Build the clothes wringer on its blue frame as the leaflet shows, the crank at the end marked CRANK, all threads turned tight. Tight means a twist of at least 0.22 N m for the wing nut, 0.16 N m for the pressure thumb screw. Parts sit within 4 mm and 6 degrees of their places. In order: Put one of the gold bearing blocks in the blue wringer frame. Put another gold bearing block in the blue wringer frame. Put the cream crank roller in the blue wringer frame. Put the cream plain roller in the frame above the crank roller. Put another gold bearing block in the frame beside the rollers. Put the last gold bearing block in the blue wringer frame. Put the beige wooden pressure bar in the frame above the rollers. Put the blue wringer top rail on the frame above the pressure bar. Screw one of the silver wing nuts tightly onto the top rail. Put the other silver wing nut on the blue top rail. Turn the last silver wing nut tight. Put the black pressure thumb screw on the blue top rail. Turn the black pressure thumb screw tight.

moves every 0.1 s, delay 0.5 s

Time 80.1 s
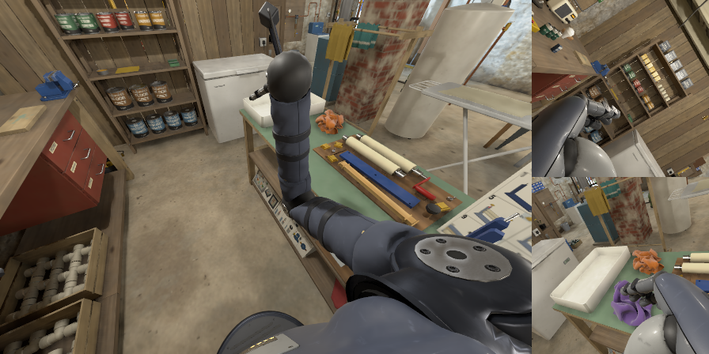C546 R504548378448554567579500561096t515488623i521606624m504606625r487607622l472604602e523601323 L385574275536482592593503464096t515512623i521394624m504394625r487393622l472396602e438630178 E474546

B560500499
B555500500
B547500500
B536500500
B523500500
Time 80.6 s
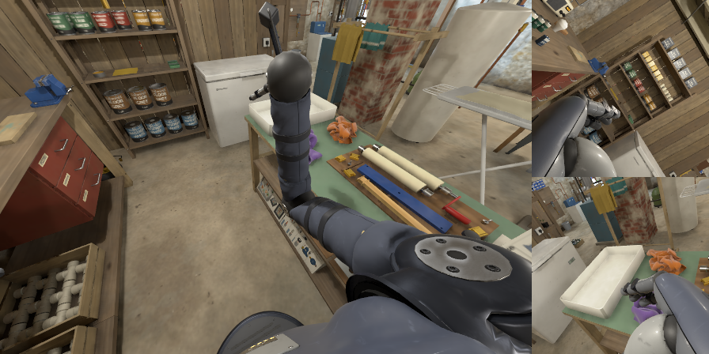C546 R504548378449554566579500561096t515488623i521606624m504606625r487607622l472604602e524601322 L385574275536483592593503464096t515512623i521394624m504394625r487393622l472396602e439630177 E474546

B510500500
B505500495
B509500486
B518499473
R499503505 L499502505 B526499461
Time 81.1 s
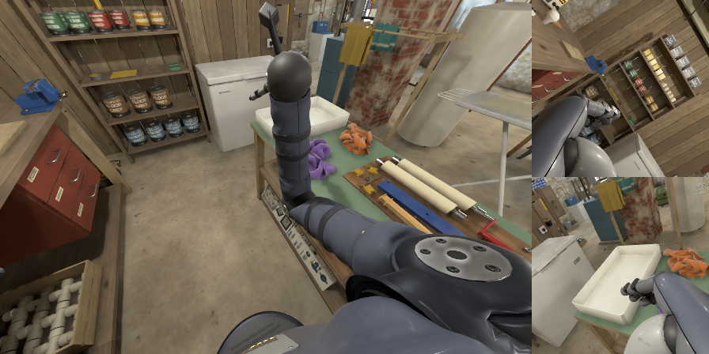C546 R505548378449555566579500561096t515488623i521606624m504606625r487607622l472604602e524601321 L385575275536483592593503464096t515512623i521394624m504394625r487393622l472396602e439630176 E474546

R500503505 B533498451
R502501502 L501500502 B538498442
B543497434
L501499501 B547497429
B549496425
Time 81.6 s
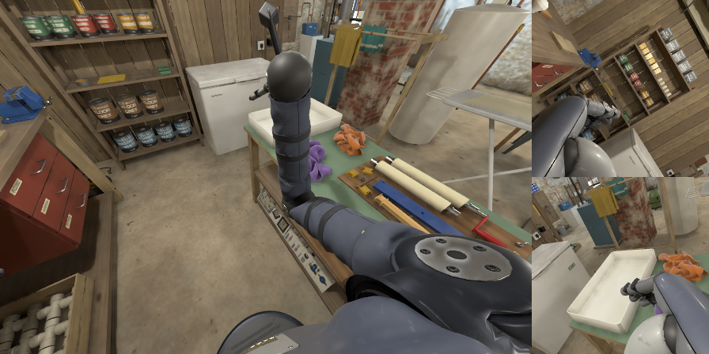C546 R505548378449554566579500561096t515488623i521606624m504606625r487607622l472604602e524601323 L385574275536483592593503464096t515512623i521394624m504394625r487393622l472396602e439630177 E474546

B551496423
R502500500 B551496423
B550496426
L501500500 B548496429
B544497435
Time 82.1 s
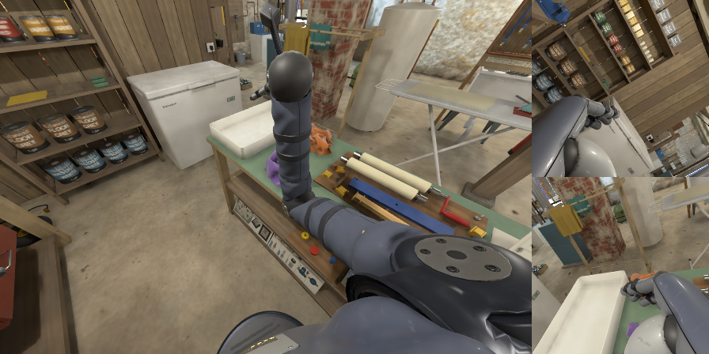C546 R505548378449554566579500561096t515488623i521606624m504606625r487607622l472604602e524601322 L385574275536483592593503464096t515512623i521394624m504394625r487393622l472396602e439630177 E474546

B539497442
R500499498 B534498450
B527498460
L500499498 B520499471
L500499497 B512499483
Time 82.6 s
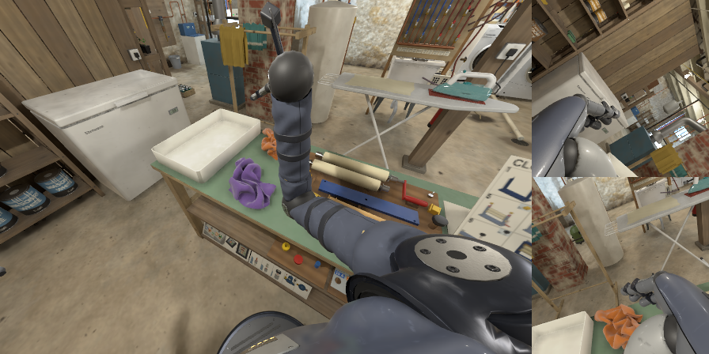C546 R505548378449554566579500561096t515488623i521606624m504606625r487607622l472604602e524601322 L385575275536483592593503464096t515512623i521394624m504394625r487393622l472396602e439630177 E474546

R499498498 L500499496 B505499493
hold
hold
L500500500
R500501501
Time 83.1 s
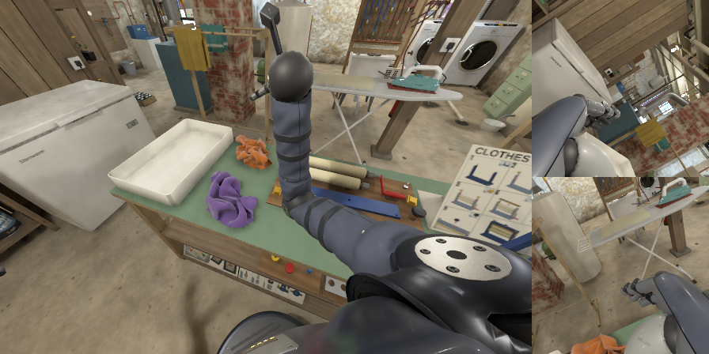C546 R505548378448554566579500561096t515488623i521606624m504606625r487607622l472604602e524601321 L385574275536483592593503464096t515512623i521394624m504394625r487393622l472396602e439630176 E474546

hold
hold
hold
hold
hold
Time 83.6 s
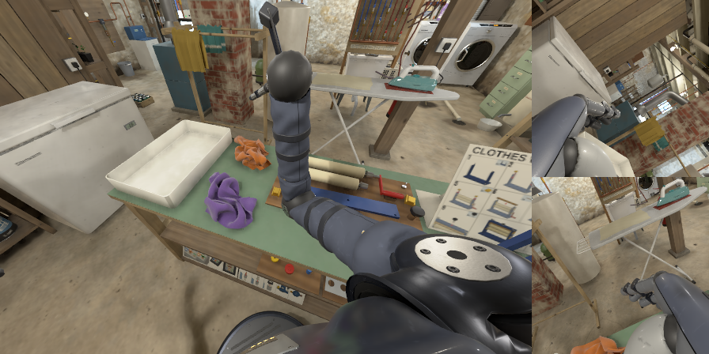C546 R504548378449554566579500561096t515488623i521606624m504606625r487607622l472604602e523601322 L385574275536483592593503464096t515512623i521394624m504394625r487393622l472396602e439630177 E474546

Rm500498500
Ri498500500m500481499r500489501l500498501
Ri496500500m500456485r500458494l502476507
Ri495500500m502444462r502436467l506446496
Ri496500500m502457456r503447447l507438468
Rm502480467r502475452l504460454
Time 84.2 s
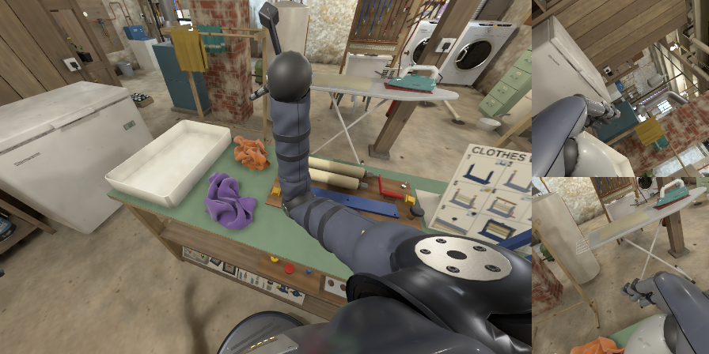C546 R504548378449554566579500561096t515488623i521606624m504606625r487607622l472604602e523601322 L385574275536483592593503464096t515512623i521394624m504394625r487393622l472396602e439630177 E474546

Rl502486464
Rm500498493
Rt500501500i500497501m500500495r500500498l501501494
R498509500500503501500t500509501i500486501
R495523500499507502500t500512501i500484501
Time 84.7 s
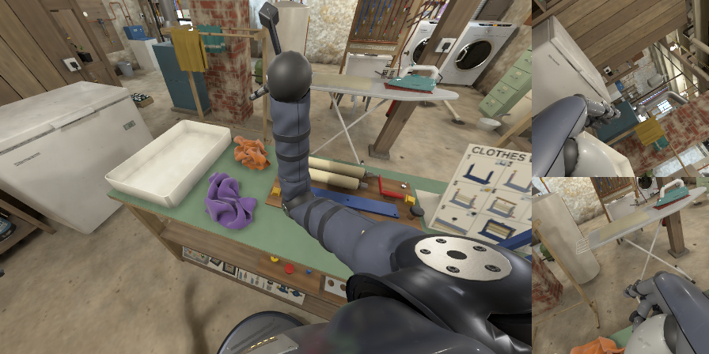C546 R504548378449554566579500561072t515488623i516605624m506544582r490540574l478538578e523601322 L385574275536483592593503464096t515512623i521394624m504394625r487393622l472396602e439630177 E474546

R493538500498512502500t500515501i500486500l500500499
R491547500498515503500t500513500i500488500e502530473
R489552499498517504500t500513500i500487500e502529470
R489553499498517503500t500513500i500494500e500526470
R489553497498516503500t500505500i500495500e503521475
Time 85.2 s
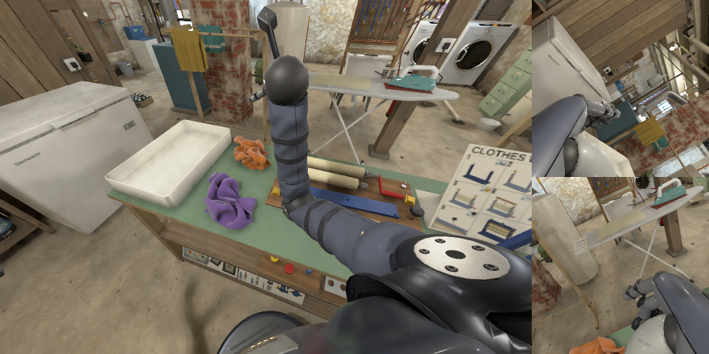C546 R503553378451554568582502557058t515495624i515593625m506543574r490540567l479539560e523604319 L385574275536483592593503464096t515512623i521394624m504394625r487393622l472396602e439630177 E474546

R489553496497515503500t500503500i500497500e505517480
R491552493497515502500t500502500e505514481
R493552488497514501500t500503500e505512483
R498549482496513499500t500501500e507512483
R505546477495513497500t500509499i500490499m500500499r500500498l501500498
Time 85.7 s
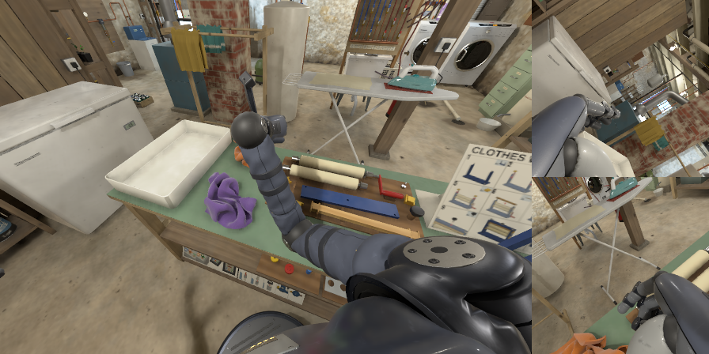C546 R499580378470554578595509530032t515514624i515579625m506543574r490540567l478539560e524619304 L385574275536483592593503464096t515512623i521394624m504394625r487393622l472396602e439630177 E474546

R513541473495514496500t500501500i499500500m500500501r500500499l501500499e499514468
R518538470496514496500t500510499i500491499m500500499r500500498l500500499e495515460
R520537471496513495500t500498501i500505501m500500501r500500501l500500501e498514461
R520538475496512495500t500498500e503511467
R516536484497509496500e508507478
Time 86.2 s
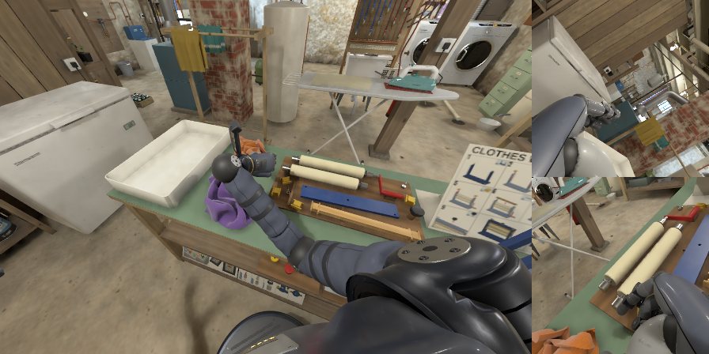C546 R498608370491559580599509504027t515517624i515575625m506543574r490540566l478539560e527626294 L385574275536483592593503464096t515512623i521394624m504394625r487393622l472396602e439630177 E474546

R510530493499505498500e510505490
R505520498t500499500e508503497
hold
R500501500
hold
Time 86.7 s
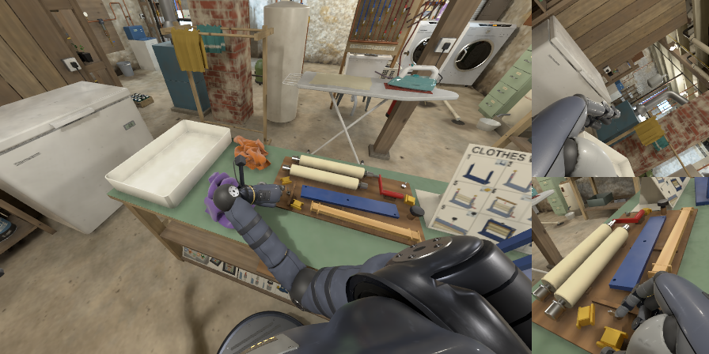C546 R508628357514564576598501481026t515519624i515575626m506543574r490540566l479539560e528633276 L385574275536483592593503464096t515512623i521394624m504394625r487393622l472396602e439630177 E474546

hold
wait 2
R500500501
hold
hold
R501501501
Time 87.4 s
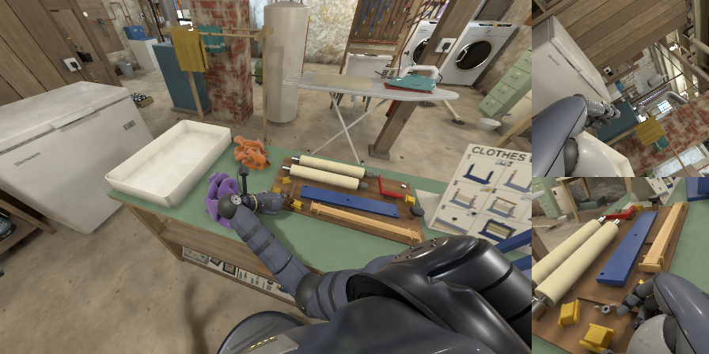C546 R510633356515564575598500480027t515517624i515576626m506543574r490540566l479539560e530633275 L385574275536483592593503464096t515512623i521394624m504394625r487393622l472396602e439630177 E474546

R503507506500499500500e508500506
R504513511500497499500e515501511
R504514513500496499500e513501509
R503512511t500504500i500495499e506500505
R502511509t500512500i500488499
R501510509t500505500i500494499m500500499r500500499l500500499
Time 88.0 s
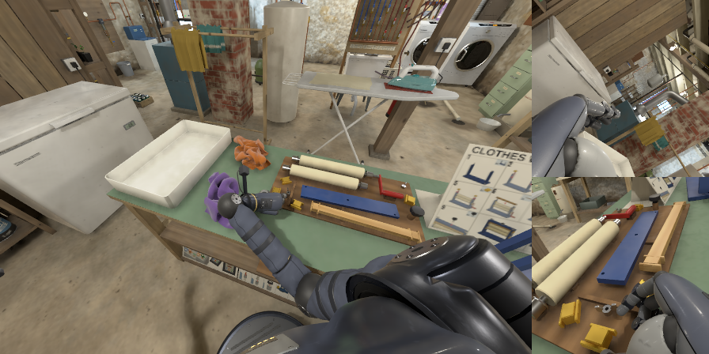C546 R510634357515564575598500480027t515517624i515576626m506543574r490540566l479539560e532633276 L385574275536483592593503464096t515512623i521394624m504394625r487393622l472396602e439630177 E474546

R501506506i500499500m500501500r500501500l501500500
Rt500502499i500497499
Rt501510498i501490498m500500498r500501498l500500498
Rt501511498i501489498m500500497r500500497l500500497
Rt500508499i500493499m500500497l501500497
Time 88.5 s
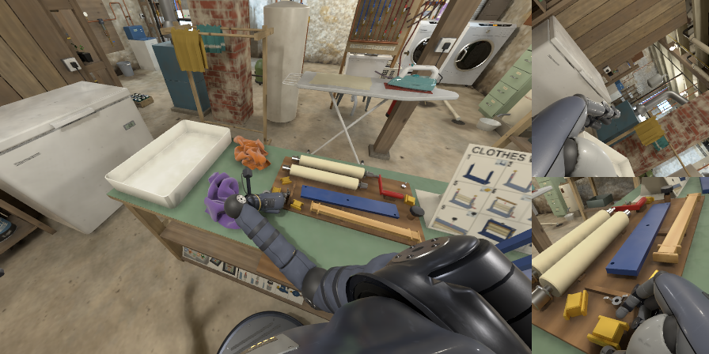C546 R511641363513564576599499484016t515524624i515569625m506543574r490540566l479539560e535634279 L385574275536483592593503464096t515512623i521394624m504394625r487393622l472396602e439630177 E474546

Ri501493499m500500497r500500497l501501497
Ri501492498m500500497r500500497
Rt500510498i501490498m500500497l500500498
Rm500500497r500500497l500500498
Rt500511498i501490498m500500497l500500498
Ri501489497m500500497r500501497l500501498
